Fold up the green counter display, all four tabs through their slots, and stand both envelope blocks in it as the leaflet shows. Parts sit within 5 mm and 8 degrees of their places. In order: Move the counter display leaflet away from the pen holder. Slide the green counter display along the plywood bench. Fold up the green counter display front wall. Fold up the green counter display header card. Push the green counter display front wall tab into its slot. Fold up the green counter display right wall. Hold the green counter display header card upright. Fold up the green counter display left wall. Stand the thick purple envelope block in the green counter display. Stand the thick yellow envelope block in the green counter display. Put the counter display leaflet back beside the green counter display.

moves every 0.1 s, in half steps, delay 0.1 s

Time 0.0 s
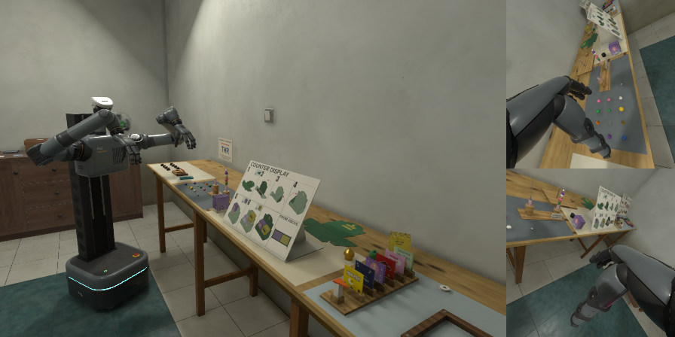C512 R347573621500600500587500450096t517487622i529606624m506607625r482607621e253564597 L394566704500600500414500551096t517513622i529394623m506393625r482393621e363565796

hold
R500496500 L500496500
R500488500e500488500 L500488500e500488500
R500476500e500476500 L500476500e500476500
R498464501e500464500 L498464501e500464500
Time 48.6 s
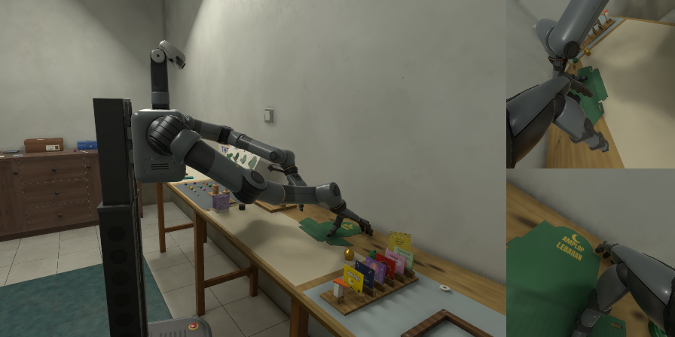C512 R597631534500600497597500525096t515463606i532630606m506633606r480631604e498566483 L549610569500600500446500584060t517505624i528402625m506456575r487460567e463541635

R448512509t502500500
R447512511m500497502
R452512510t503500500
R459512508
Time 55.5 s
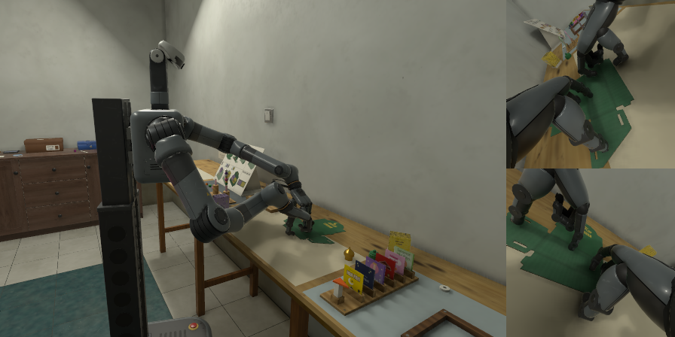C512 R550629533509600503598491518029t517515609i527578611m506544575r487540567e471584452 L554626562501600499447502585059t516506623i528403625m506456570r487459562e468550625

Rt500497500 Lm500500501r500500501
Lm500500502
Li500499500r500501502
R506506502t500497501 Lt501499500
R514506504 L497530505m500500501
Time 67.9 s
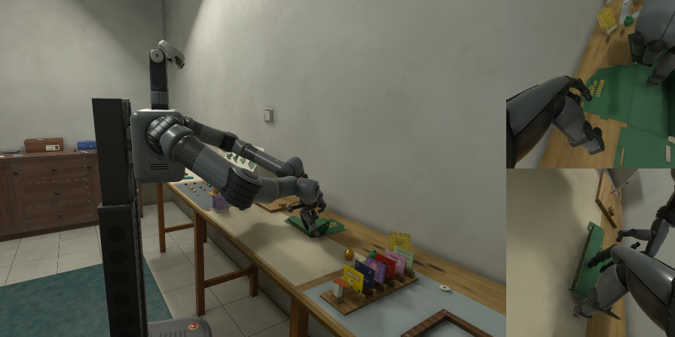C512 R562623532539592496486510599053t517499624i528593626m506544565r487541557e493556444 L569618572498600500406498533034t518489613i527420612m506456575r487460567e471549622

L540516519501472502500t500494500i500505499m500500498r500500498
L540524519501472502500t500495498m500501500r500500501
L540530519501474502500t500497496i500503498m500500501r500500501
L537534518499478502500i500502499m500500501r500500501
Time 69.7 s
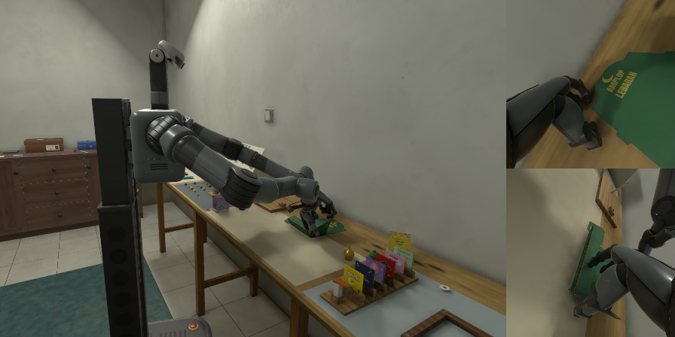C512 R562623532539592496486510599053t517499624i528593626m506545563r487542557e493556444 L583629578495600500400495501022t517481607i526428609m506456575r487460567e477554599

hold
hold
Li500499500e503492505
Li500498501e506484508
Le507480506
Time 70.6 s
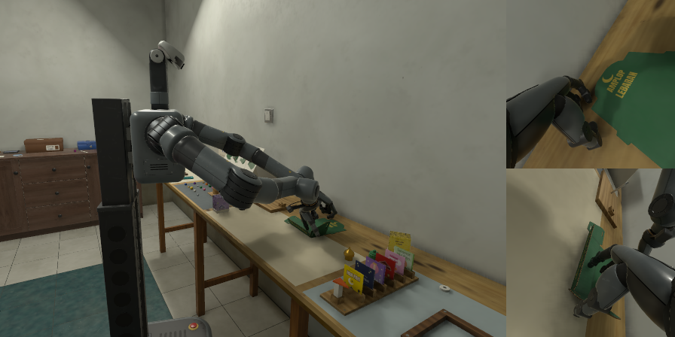C512 R562623532539592496486510599053t517499624i528593626m506545563r487542557e493556444 L583630578495600500400495501022t517481607i526427609m506456575r487460567e479549600

hold
L497506497
L489506493
L489506495
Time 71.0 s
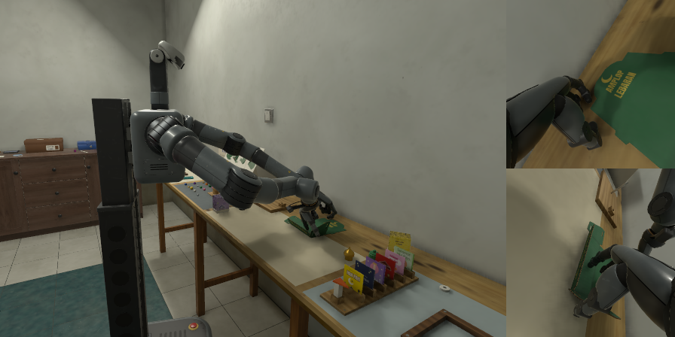C512 R562623532539592496486510599053t517499624i528593626m506545563r487542557e493556444 L582629578495600501400495501023t517481607i526426609m506456575r487460567e479548601

L490506497
L496504499i500501500
L501500498i500503500
L502494499i500505499
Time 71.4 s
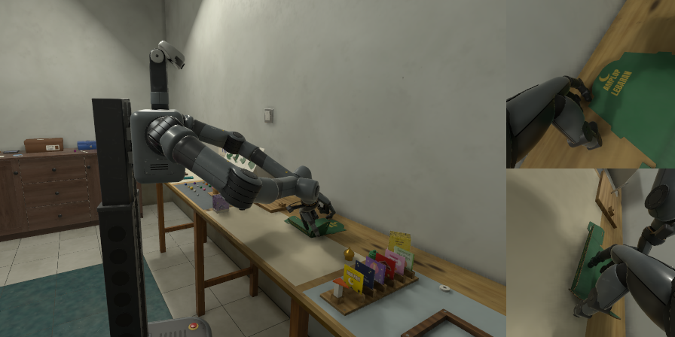C512 R562623532539592496486510599053t517499624i528593626m506545563r487542557e493556444 L580629577495600501400495500024t517481607i527423610m506456575r487460567e479547605

L502488499
L501478498i499506498
L497468495i499507498
L493456494e500464531
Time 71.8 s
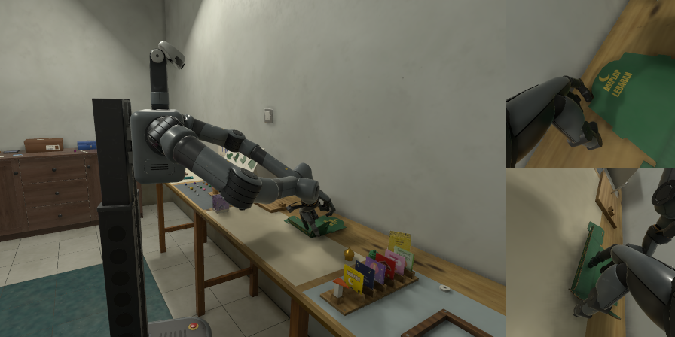C512 R562623532539592496486510599053t517499624i528593626m506545563r487542557e493556444 L580625577495600501400495500024t517481607i527424610m506456575r487460567e479545607

L486452490i499508498
L478452488
L473454485
L469458484i499508497
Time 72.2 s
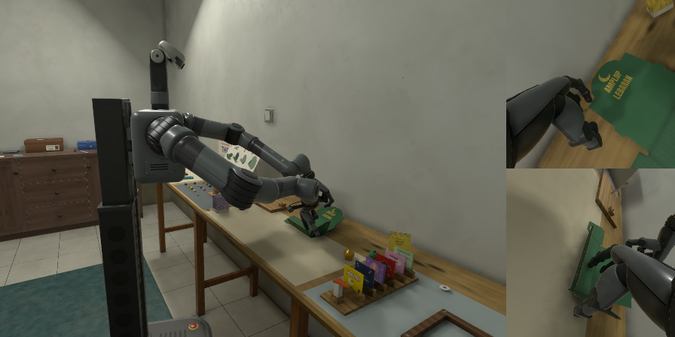C512 R562623532539592496486510599053t517499624i528593626m506545563r487542557e493556444 L576614575496600501400496500023t517481607i527425609m506456575r487460567e478537615

L464464480
L462466480
L458472480499502502500i500504500e488472528
L458478480i500502501
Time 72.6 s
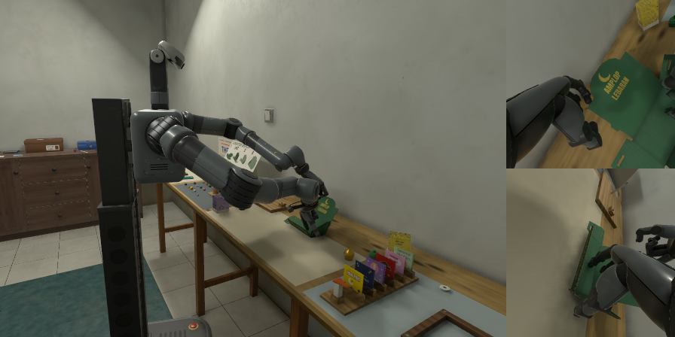C512 R562623532539592496486510599053t517499624i528593626m506545563r487542557e493556444 L568604571496600500400496500020t517481607i526430607m506456575r487460567e475532622

L458482480
L456488480i500499501
L456494480498500501500t500502500i500497501
L467510485496496501500i500496501
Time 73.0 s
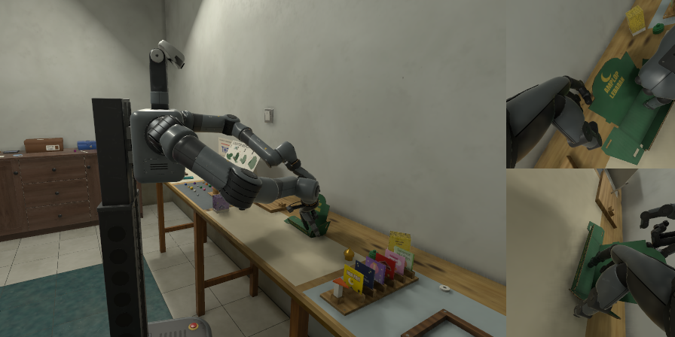C512 R562623532539592496486510599053t517499624i528593626m506545563r487542557e493556444 L558600567496600500400496501020t517481607i526431608m506456575r487460567e472528628

L480524490491490502500i500496501
L489530495487488501500t500503501i501494501
L496526499485486500500t500502500
L498522499484484498500t500505503i501492503
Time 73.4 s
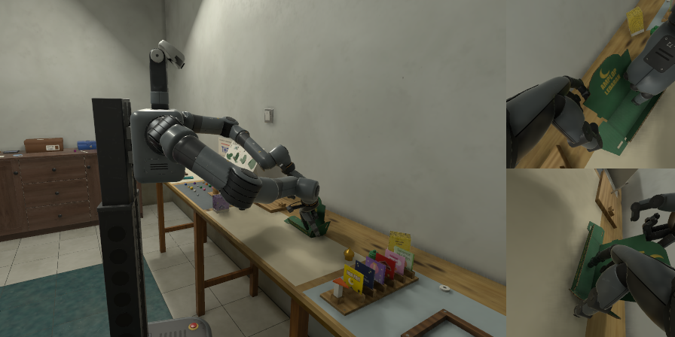C512 R562623532539592496486510599053t517499624i528593626m506545563r487542557e493556444 L553604564496600493400495494027t517483608i527424609m506456575r487460567e469531631

L498520499484484498500t500502501i500495501e489518510
L498518501484484498500t500505504i500492506e489518510
L498516501484484498500t500504504e489518510
L496514501484484498500t500505506i500495507
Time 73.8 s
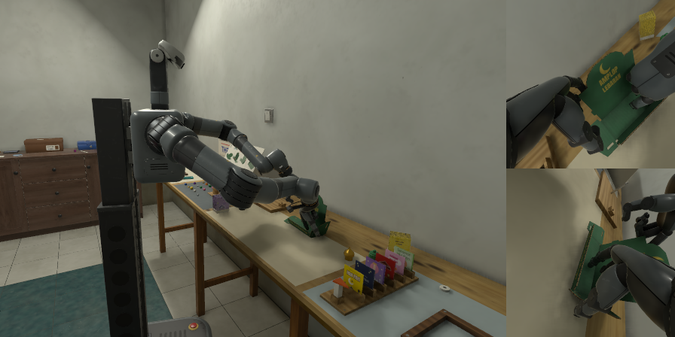C512 R562623532539592496486510599053t517499624i528593626m506545563r487542557e493556444 L552607564499598481402496482036t517488611i527415614m506456575r487460567e467535633

L496514501484484498500
L496514501484484498500t500504506i500495507
R502522501 L498514501484484498500i500498505
R501522502 L496516501486484496500t500505507i500498506
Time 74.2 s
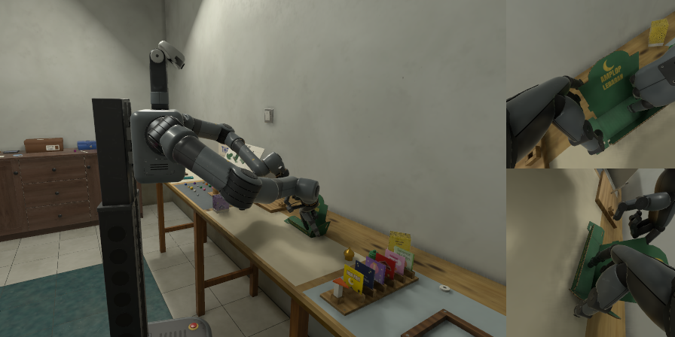C512 R562623532539592496486510599053t517499624i528593626m506545563r487542557e493556444 L550609563504595469404495471045t517493618i528408622m506456575r487460567e464540635

R501522504 L496518499486484496500t500503504i500502504
L497522497487484494500t500504503i500500502
R501522504 L497524495489482493500t500506501i500499501
L500526494489482493500i500496500
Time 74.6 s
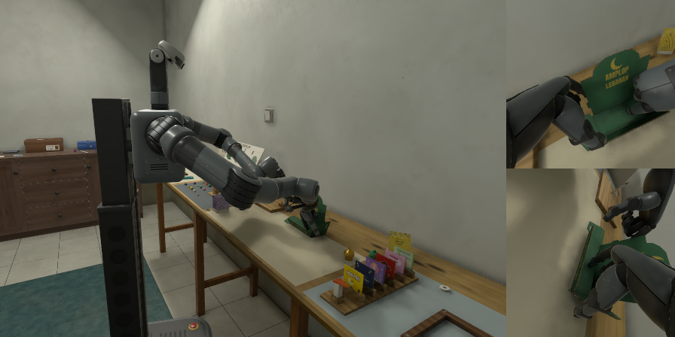C512 R562623532539592496486510599054t517498624i528592626m506545563r487542557e493556445 L549613562512591461409495460050t517498623i528407626m506456575r487460567e461546636

L500526494491482494500t500506500i500496499
L500528494491482494500t500504500i500496499
L502528494492484492500i500496498
L503532495498488491500i500494498e496530484
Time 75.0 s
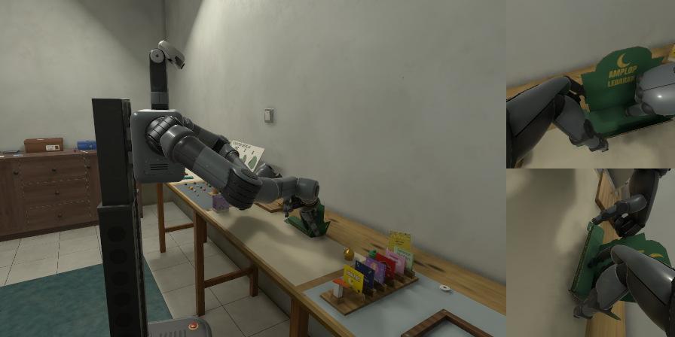C512 R562623532539592496486510599054t516498624i528591626m506545563r487542557e494556445 L549617560523588457415497448059t516505624i528402626m506456575r487460567e458554634

L503534495504490491500t500499500e501526482
L505528497504494493500t500494501i500502500m500500499r500500499
L506522502503498497500t501489502i500507502m500500497r500500497
L507514504500500500500
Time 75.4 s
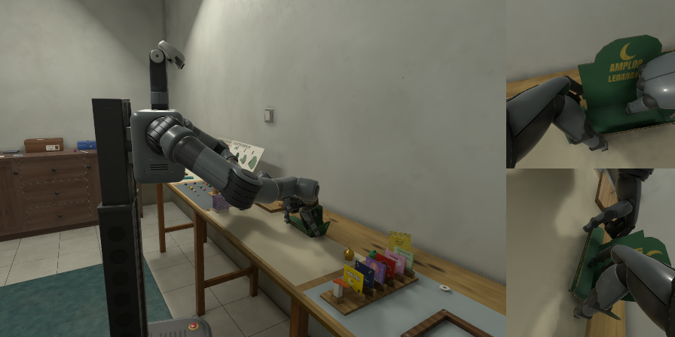C512 R562623533539592496486510599054t516498624i528591626m506545563r487542557e494556445 L549622559531587460418503442057t516504624i528403626m506456574r487460566e457560631

L507508506497500503500t501490501i500505501m500500497r500500497
L510506509497502503500t500490501i500505501m500500497r500500497
L512504509499502504500t499490501i500506501m500500497r500500497
L512504509499502504500t499491501i500507501m500500497r500500497
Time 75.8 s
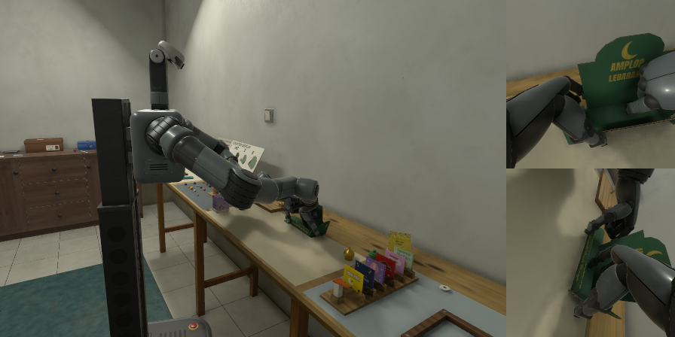C512 R562623533540592496486510599053t516498624i528591626m506545563r487542557e494556445 L550623560529586459418501443049t517497625i528408627m506456570r487460562e457560631

L512504509499502504500t499491500i500506500m500500497r500500497
L513506507497502503500t499490500i500505500m500500497
L511506507497502503500t499490500i501503500m500500497r500499498
L509506506t499489500m500500497r500499498
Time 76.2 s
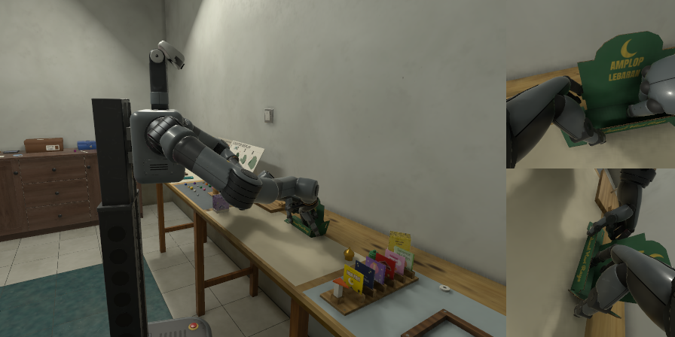C512 R562623533540592496487510599053t517499624i528591626m506545563r487542557e494556445 L551623560527586457417498445042t517494625i527415628m506456566r487460559e458559631

Li501502500m500499498
Rt500505500i500498500r500501500 Li501502499r500499499
Li501502499m500499499
Ri500498500 Lt499491499i501502499r500499499
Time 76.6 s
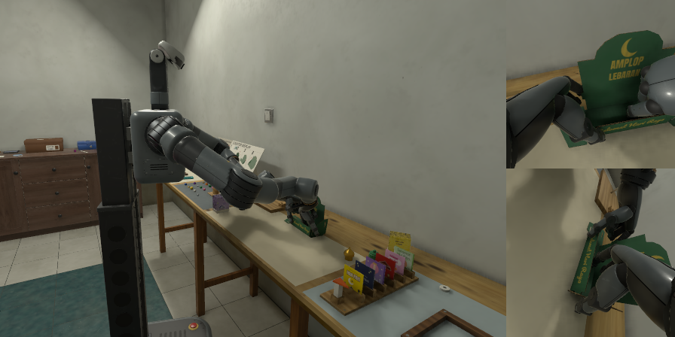C512 R562623533540592496486510599046t517505624i527589626m506545563r486543557e494557445 L551623560526586456416497445039t517492625i527418627m506455564r487458557e458559632

Rt500503500i500497500 Lt499489499i501502499
Rt500504500i500496500 Lt499488499i501503499
Lt499487497i500505499
Rt500504500i500495500 Lt500487495i501506499
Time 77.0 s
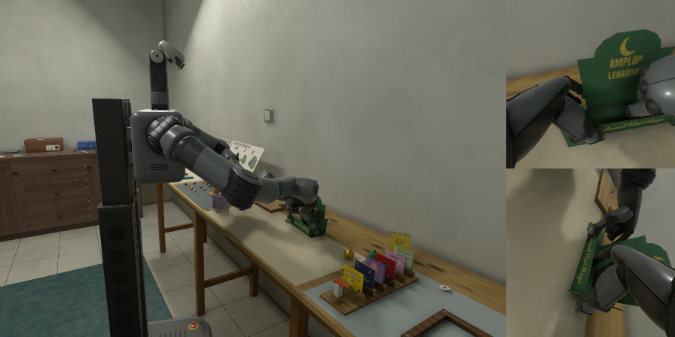C512 R562623534540592496487510599044t517507624i527589626m506545563r486543557e494557445 L551623560526586456416497445037t516490624i527419626m506455563r486457556e458559631

Li501505499
Li501505500
Rt500503500i500494500 L505500505t500493499i500504500
L499498502t500499500i500502500
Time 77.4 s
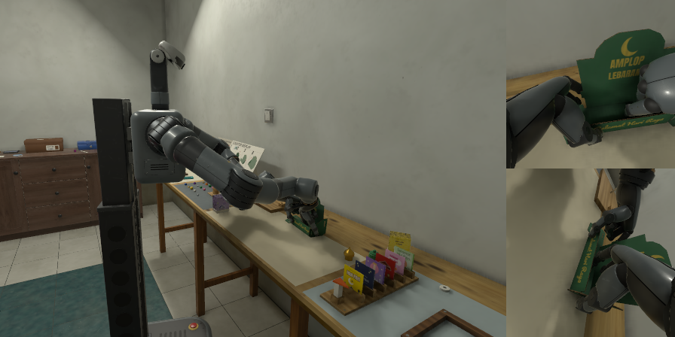C512 R562623534540592496487510599042t517509624i527589626m506545563r486543557e494557445 L551623560526586456416497445034t516487622i527418626m506455563r486457556e458559631

L498498499502498501500t500503501i500501500
Rt500503499i500493500 L498500499t500504501i500501500
Lt500504501i500499500
Lt500503501
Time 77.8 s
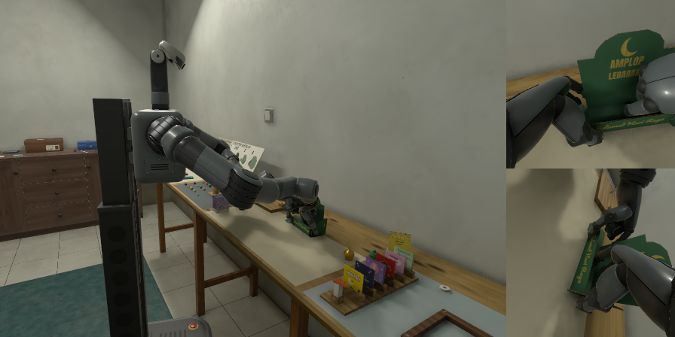C512 R562624534540592496487510599040t518510624i527589625m506545563r486543557e494557445 L551623560526587458417498444038t515491622i527416626m506455563r486457556e458559631

Lt501508502i501493501m500501502r500501502
Rt499502499 Lt501510501i501489500m500501506r500501505
Lt501509500i501487499m500502507r500502506
Lt501506499i501490498m500501507r500502506
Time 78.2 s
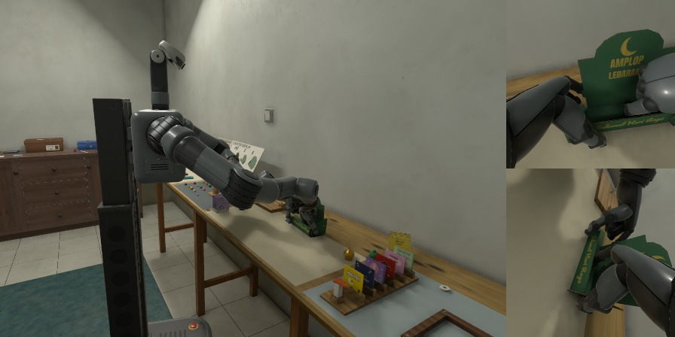C512 R562624534540592496487510599039t517511623i527588625m506545563r486543557e494557445 L551623560526587457417498444052t516500624i528406626m506456567r487459560e458559631

Li501493498m500500505r500501505
Lt500503500m500499504r500500504
Li500501500
Li500504501
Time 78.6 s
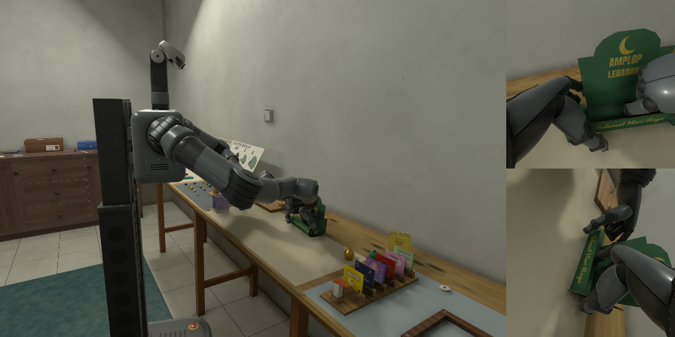C512 R562624534540592496487510599039t517511622i527588625m506545563r486543557e494557445 L551623560526587457417498444062t517505623i529397624m506456574r487460566e458559631

hold
L501500498i500503501
L501498496
hold
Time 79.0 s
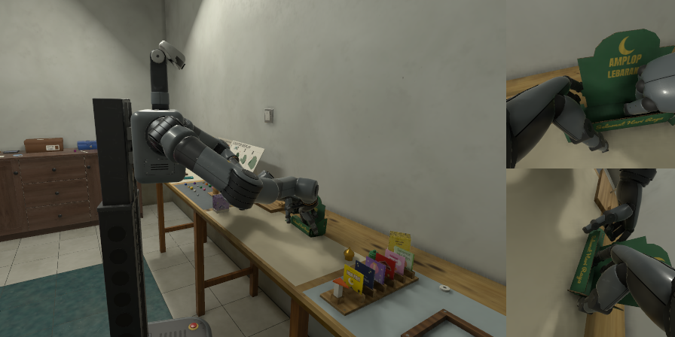C512 R562624534540592496487510599039t517511622i527588625m506545563r486543557e494557445 L551623560526587457417498444060t516506624i528401625m506456575r487460566e458559631

hold
L502502499500502500500
Rt500505500i499489500m500500501 L501500502500504500500i500501500
Rt501508500i499486500 L501496504500506500500
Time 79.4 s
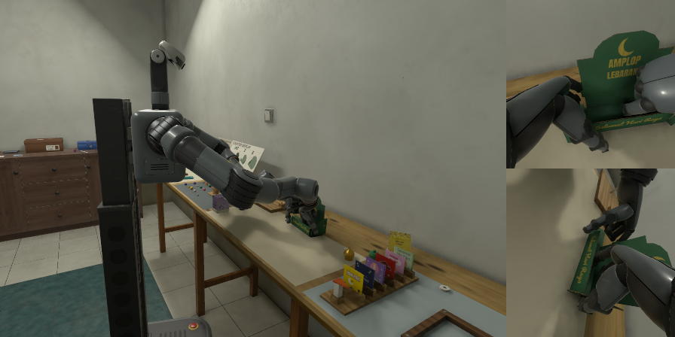C512 R562624534540592496487510599039t517511622i527588625m506545563r486543557e494557445 L551623560526586457416498445060t516506624i528402625m506456575r487460566e458559631

R500520492 Li500501500
R500522494 L502500501500502500500
Ri499489500m500500499 L502502501
R502524494 Li500499500
